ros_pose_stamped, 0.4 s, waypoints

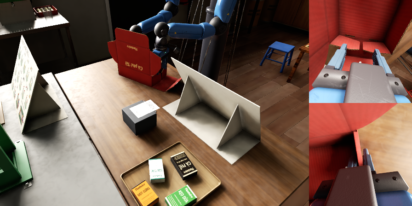R 547 -139 37, 54 13 -83, 35 -93 8, 16. L 433 90 84, 1 -1 -100, -94 -34 -1, 69. Base. Camera 1075 909 676, -46 -63 -63, -81 59 0
right_pose: {position: {x: 0.5471, y: -0.1386, z: 0.0372}, orientation: {x: -0.941, y: -0.180, z: -0.287, w: 0.012}}
right_gripper: {position: 0.0160}
left_pose: {position: {x: 0.4335, y: 0.0896, z: 0.0842}, orientation: {x: -0.818, y: 0.575, z: -0.006, w: 0.001}}
left_gripper: {position: 0.0693}
base: {forward: 0.0000, left: 0.0000, turn_left: 0.000}

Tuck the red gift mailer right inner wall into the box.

right_pose: {position: {x: 0.5474, y: -0.1413, z: 0.0050}, orientation: {x: -0.943, y: -0.181, z: -0.279, w: 0.009}}
right_gripper: {position: 0.0087}
left_pose: {position: {x: 0.4320, y: 0.0905, z: 0.0750}, orientation: {x: -0.818, y: 0.575, z: 0.000, w: 0.000}}
left_gripper: {position: 0.0704}
base: {forward: -0.0001, left: 0.0001, turn_left: 0.000}
